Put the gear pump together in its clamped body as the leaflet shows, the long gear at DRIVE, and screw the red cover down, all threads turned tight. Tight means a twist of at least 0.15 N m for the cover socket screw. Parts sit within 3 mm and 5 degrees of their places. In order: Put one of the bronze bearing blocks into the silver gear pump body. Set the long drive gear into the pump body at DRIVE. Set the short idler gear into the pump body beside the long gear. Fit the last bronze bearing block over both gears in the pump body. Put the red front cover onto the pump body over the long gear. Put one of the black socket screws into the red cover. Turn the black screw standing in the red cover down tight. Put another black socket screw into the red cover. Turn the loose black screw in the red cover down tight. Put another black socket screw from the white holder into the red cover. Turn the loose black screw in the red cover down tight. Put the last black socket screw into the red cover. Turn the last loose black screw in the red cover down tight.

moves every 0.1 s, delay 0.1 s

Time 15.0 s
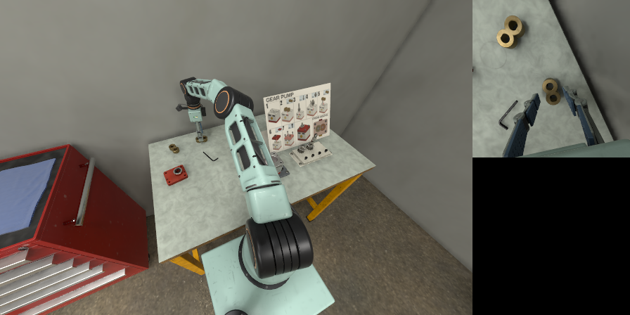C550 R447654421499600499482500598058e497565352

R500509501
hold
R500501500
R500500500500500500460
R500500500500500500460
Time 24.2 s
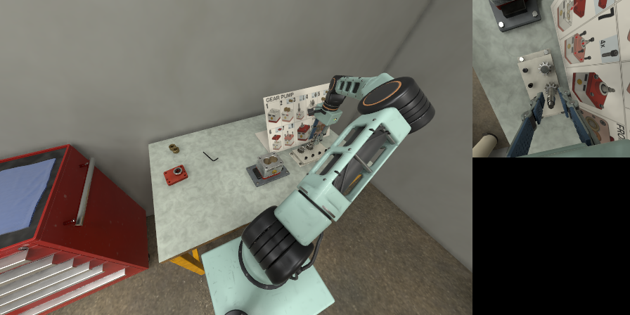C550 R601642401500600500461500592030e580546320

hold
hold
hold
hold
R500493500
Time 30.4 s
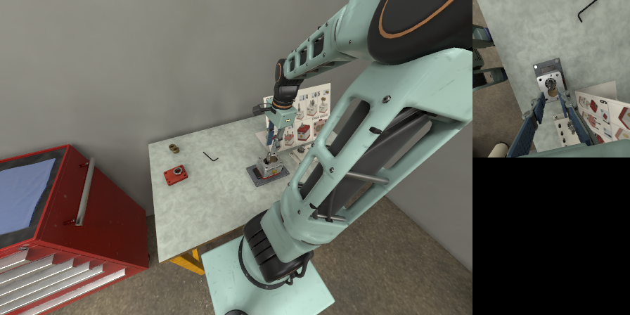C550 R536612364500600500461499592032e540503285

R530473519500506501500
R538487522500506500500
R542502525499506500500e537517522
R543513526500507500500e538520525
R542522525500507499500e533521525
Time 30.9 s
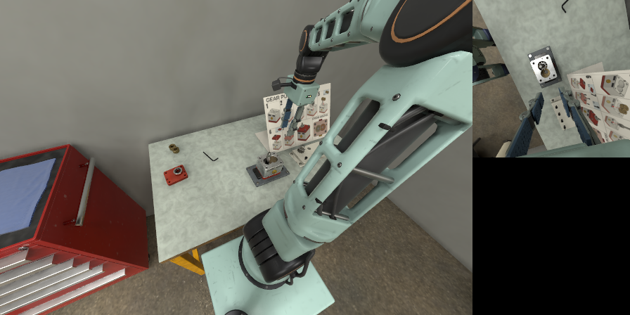C550 R553600374499600500471500596040e549507290

R538526523500507499500
R536531523501507499500
R536534522501507499500
R533536520501506499500
R529537518501505499500
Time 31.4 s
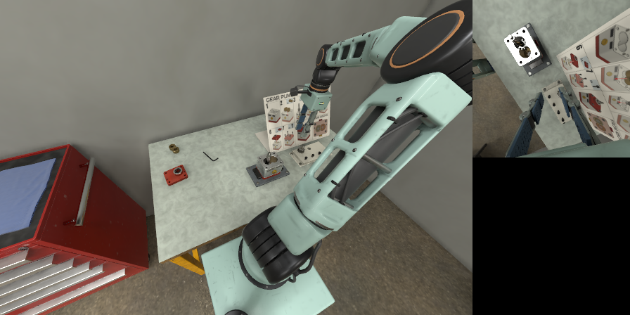C550 R573615387499600499484501599040e565520304

R526539516501504499500
R522537514501503499500
R515533509
R507527505
R502518502
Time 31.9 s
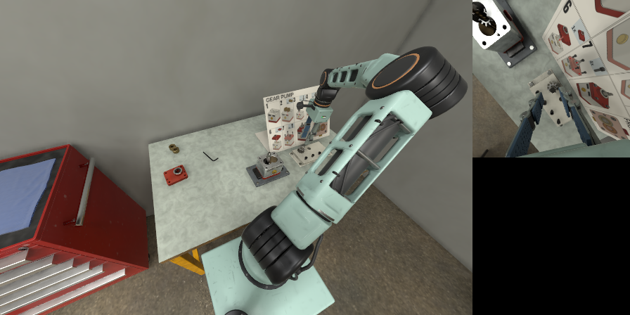C550 R586635394499600499490501600040e573533314

R501512500
hold
R500501500
hold
hold
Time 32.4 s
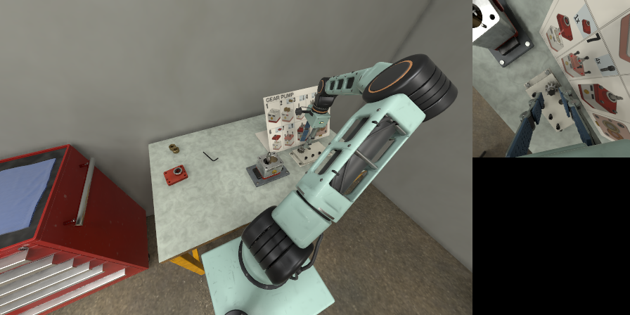C550 R587641395500600500490500600040e574535316

R500506500e505505500
R500511500e506507501
R501513500500501501500e504506502
R500510500
R500505500500500500500
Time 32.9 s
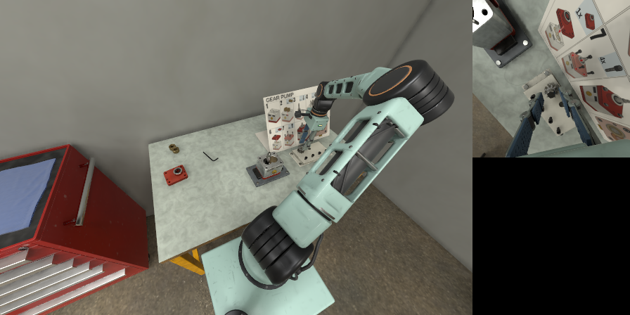C550 R587645395499600500491500600040e576537316

hold
hold
R500500500500500500460
hold
hold
hold
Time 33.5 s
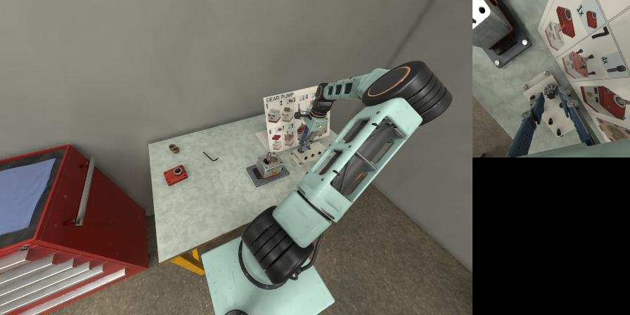C550 R587646395499600500491500600031e576538316

hold
hold
hold
hold
R500494500
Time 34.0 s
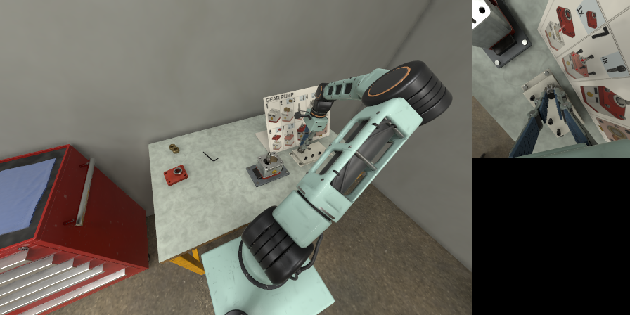C550 R587646395499600500491500600017e576538316

R499486500
R496476498
R491471494500499500500
R480469487500496500500
R470468481500493500500
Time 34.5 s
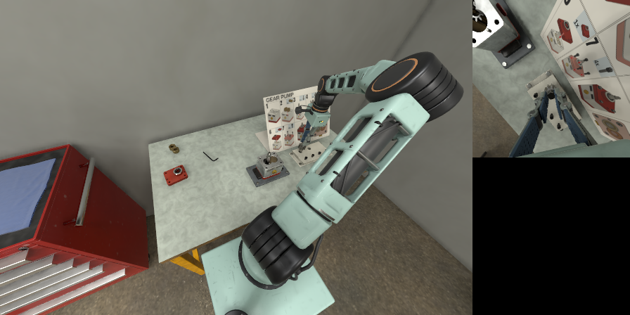C550 R585637394499600500490500600017e574533313

R464470477500492500500
R462474476499491500500
R461478475499490501500e482477477
R460480475500489501500e481479476
R459483473500490501500e477479476
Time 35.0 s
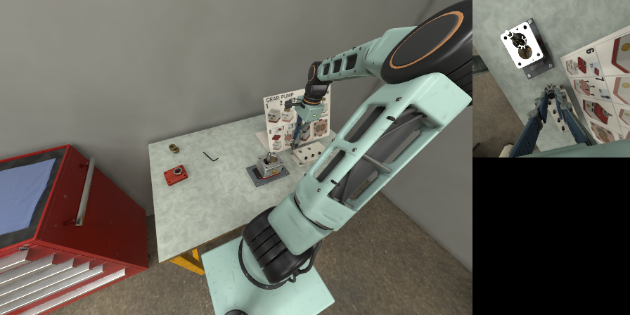C550 R566622382500600500475499597017e563517301

R459488474499491500500e476481480
R462495476499493500500
R466503479499495501500
R477512485
R489518493
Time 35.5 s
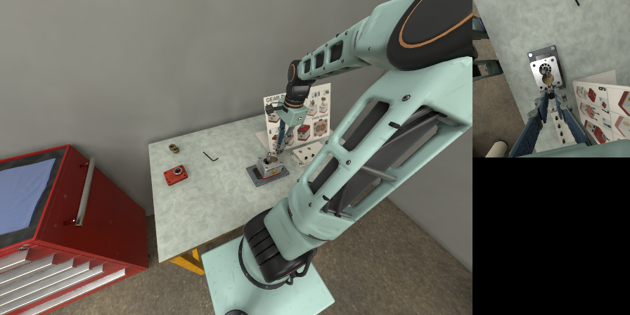C550 R546618368500600500461499592017e551507290

R496516498
R499510500
R500505499
hold
R500499500
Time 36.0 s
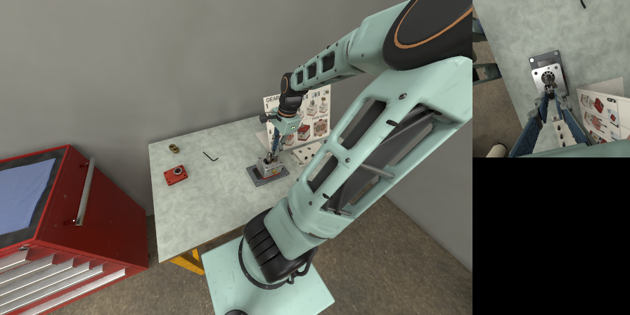C550 R542625366499600500460500592017e552508292

hold
hold
hold
R500505500501499499500
R500510500
R500511500
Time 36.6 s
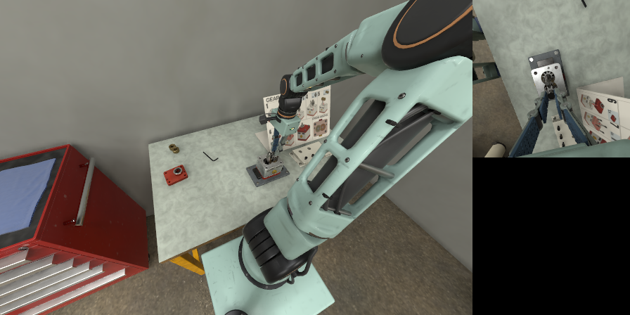C550 R542627366500600501459499591017e551508292

R500509500
R500505500
hold
hold
R500503500
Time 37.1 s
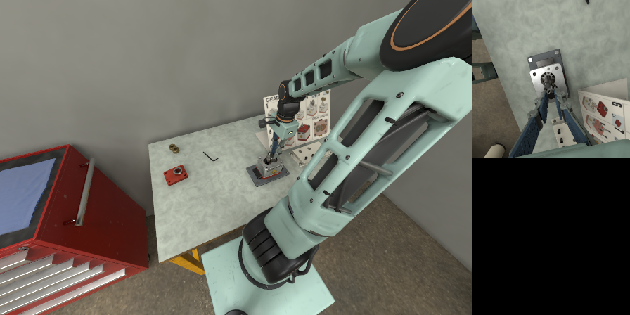C550 R542630366500600500460499591017e553510294

R500507500
R500511500500500500500
R501512500
R500510500
R500507501
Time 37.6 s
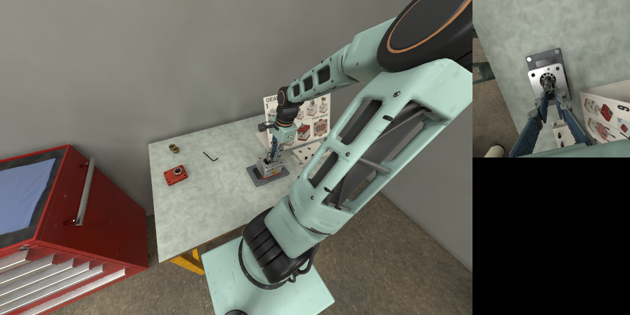C550 R542635366500600500460499591017e554511297

hold
R500500500
hold
hold
R500500500500500500513
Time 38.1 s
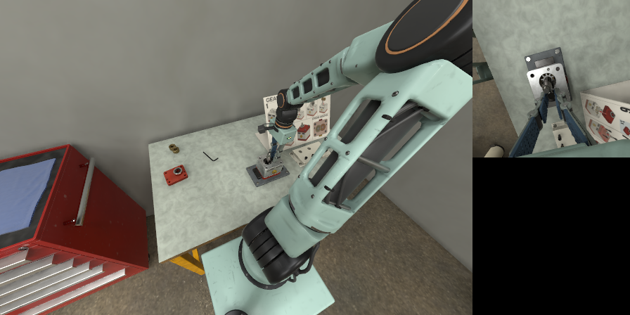C550 R542636366500600501460499591017e555512298

hold
hold
hold
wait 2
R500493500
R499485500
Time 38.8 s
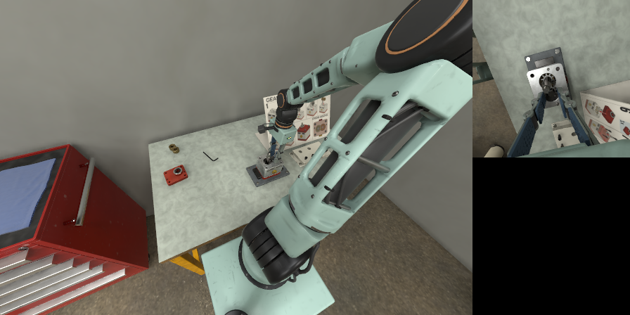C550 R542636366500600501460499591030e555512298

R497472501500502500500
R492462503500504500500
R482457505500506500500
R473459507499508500500e480491491
R463466510499510500500e484495500
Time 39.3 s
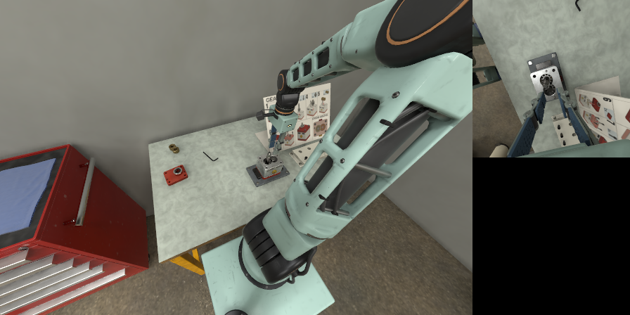C550 R539620367500600501465499594030e547506291

R457476512500511500500
R453484513500512500500
R450490514499513501528
R451496514499513501500
R451500514500513501500
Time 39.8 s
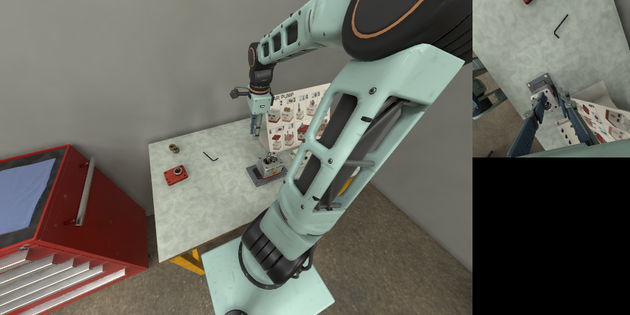C550 R515608374500600500486500599030e540506296

R451503513501514500500
R450506513501515500500
R452508514500515501500
R453510514500514501500
R453512513501514501500
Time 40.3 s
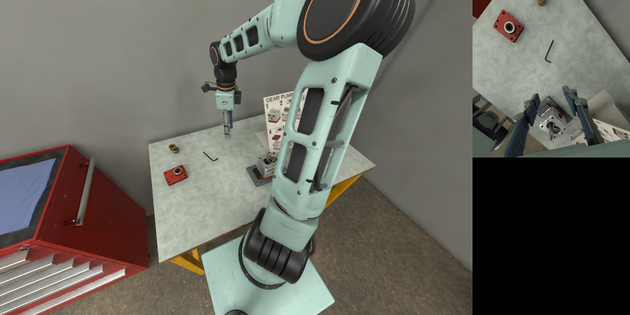C550 R488610381500600499512501599058e533511311

R452513512501515501500
R453514513501515500500
R454515513500514500500
R453517513500514501500e473522525
R453518513501514501500e471524524
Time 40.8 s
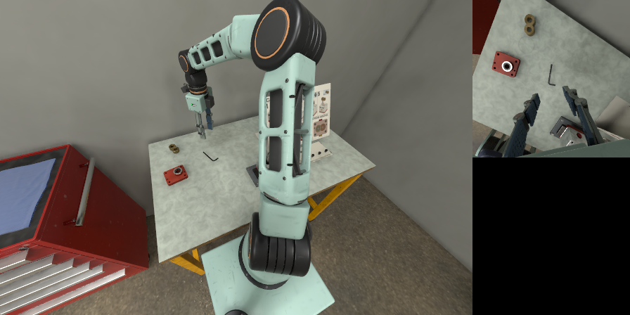C550 R463617387501600499539501592058e519521326

R455519512501512501500
R455520512501511501500
R454522513501511500500
R455523513501511500500
R456524512501510501500
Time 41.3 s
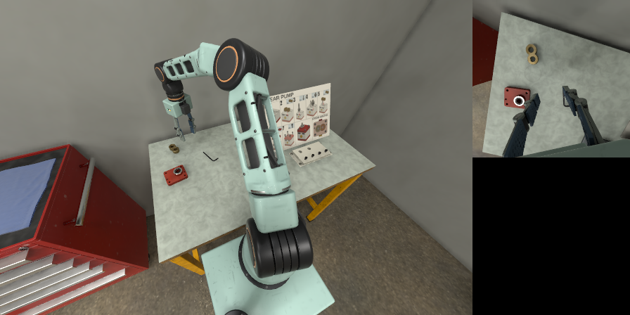C550 R437628394501600498559501581058e500536338

R457526512501508501500
R460528512501505501500
R464529510
R475526507
R485523505
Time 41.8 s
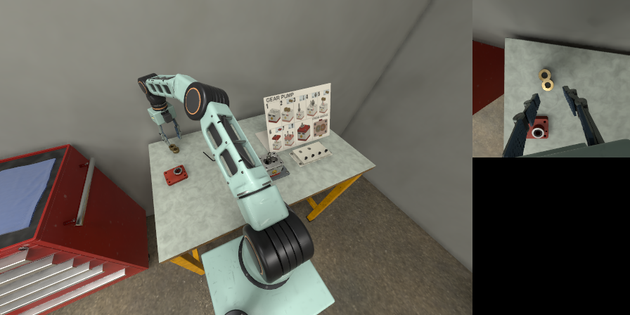C550 R415643400500600498569501572058e479559342

R493518503
R498511502
R500505501
hold
R500500500500501500500
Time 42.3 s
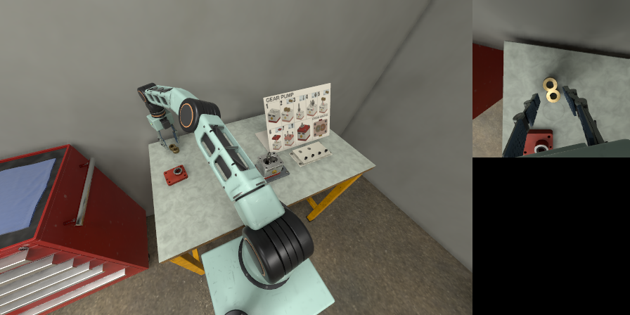C550 R411651401500600499569501573058e474567342

hold
hold
R500504501500499500500
R500508502
R500513502501499500500
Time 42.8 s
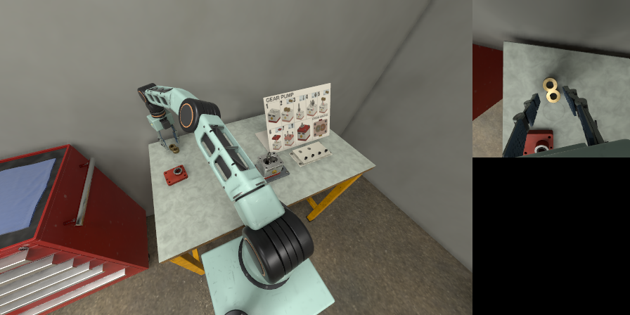C550 R411652401500600499569501572058e474567342

R500515501
R501512501
R500507501
R500503500
hold
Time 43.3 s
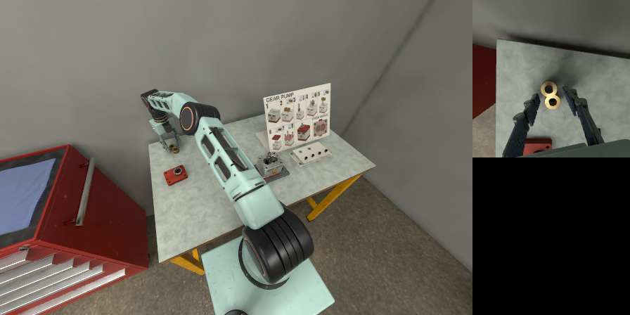C550 R411658402500600500568500573058e473570343

hold
R500500500500500500460
R500500500500500500460
R500500500500500500460
R500500500500500500460
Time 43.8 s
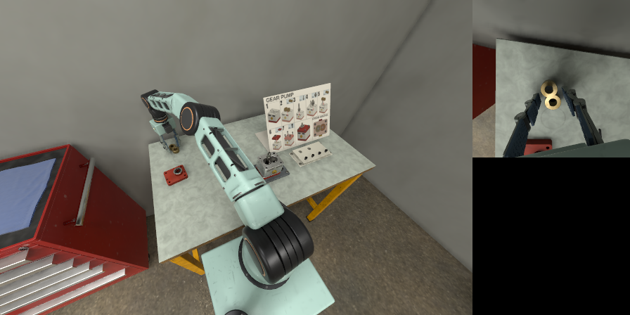C550 R411658402500600500568500573049e473570343

R500500500500500500463
hold
hold
hold
R503494499
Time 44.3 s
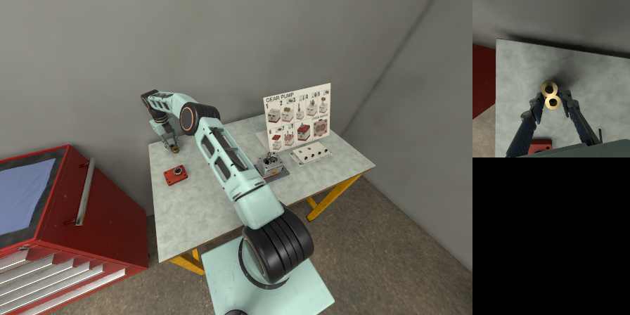C550 R411658402500600500568500573036e473570343

R507487498500499500500
R519479495500497500500e523470503
R532474491500494500500e536458504
R542472488500492500500e543452500
R547473486499489500500e544453495
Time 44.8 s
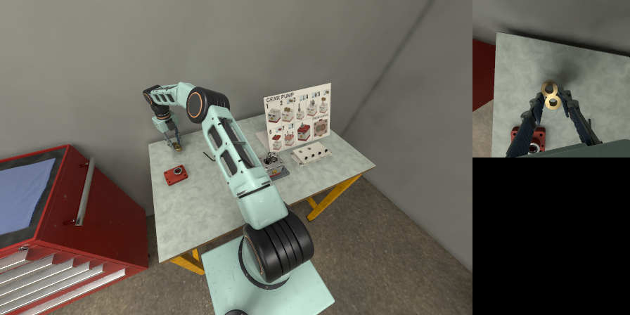C550 R419651400500600501565500576036e483557344

R548476485499487500500e542459492
R547478485499487499500
R549479485499485499500
R548479486499484499500
R548481486499484499500
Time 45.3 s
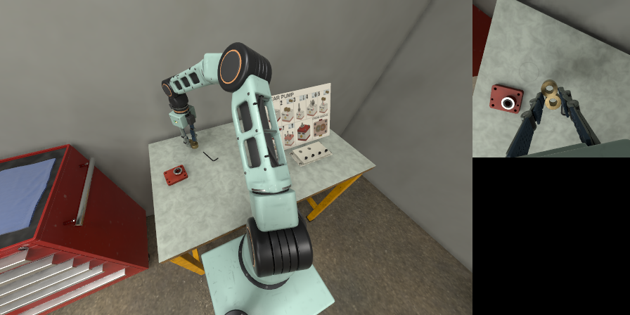C550 R445638392499600501545500589036e506534338

R548481486499484499500
R549481485499483500500
R549482486499482500500e536481477
R547483486499483499500e533483477
R547483486499483499500
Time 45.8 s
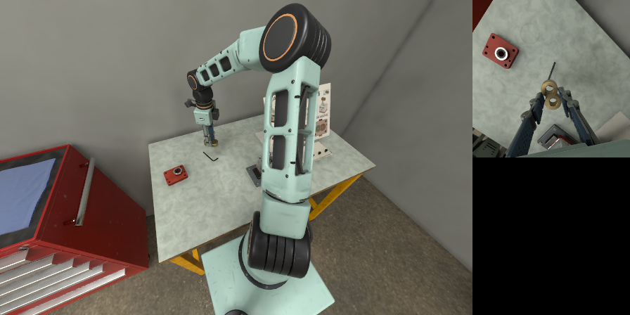C550 R471628384499600501514499599036e526521326

R549483486500483499500
R549484486499484500500
R549485486499485500500
R550485485499485499500
R551485485500486499500
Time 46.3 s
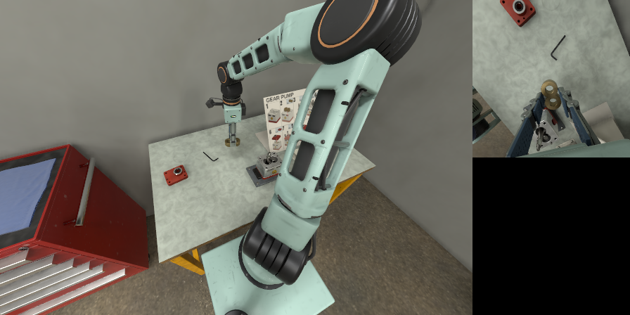C550 R497620377499600500484500599036e540512309

R550486485500487499500e514491467
R552488485499489499500
R552489485499490500500
R546492486500494500500
R540497488
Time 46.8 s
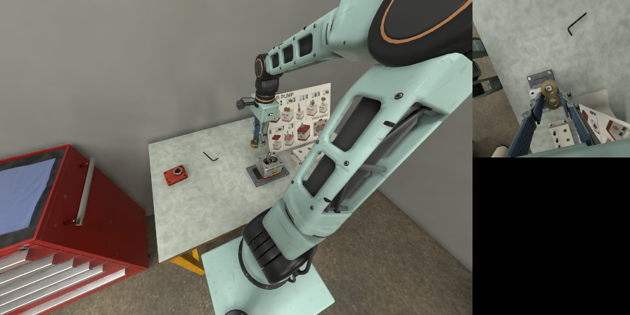C550 R525613369499600500461499592036e547507291

R528503492
R518508495
R508510497
R502509499
R500505500
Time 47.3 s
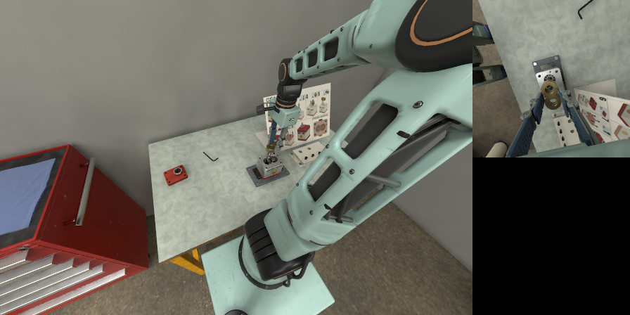C550 R539616364500600500460499592036e549506286

hold
hold
R499504500
R499510500
R500518500
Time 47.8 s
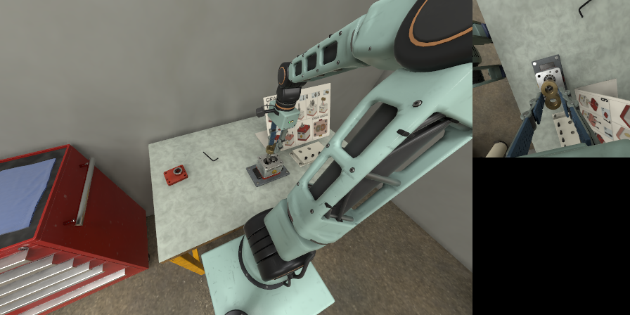C550 R539618365500600500460500592036e550507287

R500524500499499500500
R499527500
R500525500
R500521499
R500515500
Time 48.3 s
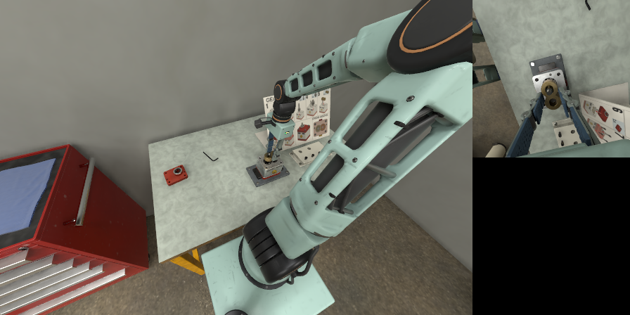C550 R539631364500600499459501591036e555511294

R500510500
R499507500
hold
hold
R500499500
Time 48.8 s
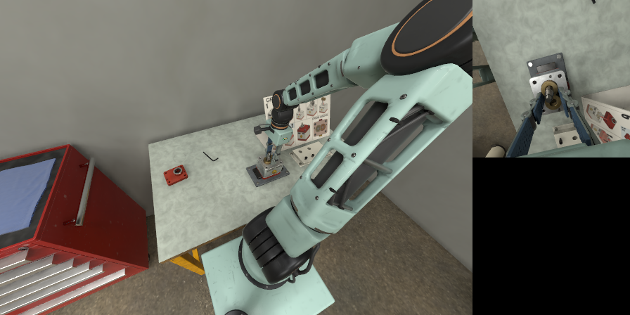C550 R539637364500600499459500591036e557513298

hold
R500500500500500501512
hold
hold
hold
hold
